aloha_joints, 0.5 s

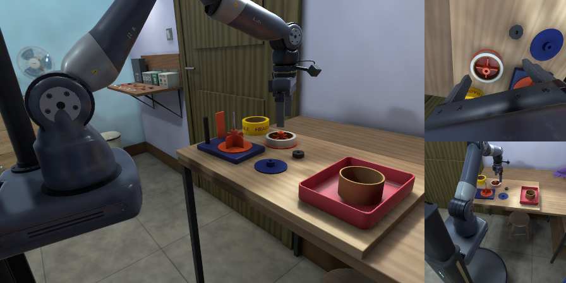R joints -1 52 62 0 66 -129, 624 7 916, 0 0 -100, -77 -64 0, 110. Torso joints 500. Base. Camera 118 -603 1134, 37 86 -34, 90 -42 -8
[-0.012, 0.903, 1.087, 0.001, 1.148, -2.259, 1.00, 0.500, 0.000, 0.000, 0.000]

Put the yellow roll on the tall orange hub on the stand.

[-0.215, 0.973, 0.963, 0.004, 1.200, -2.057, 1.00, 0.500, 0.000, 0.000, 0.000]
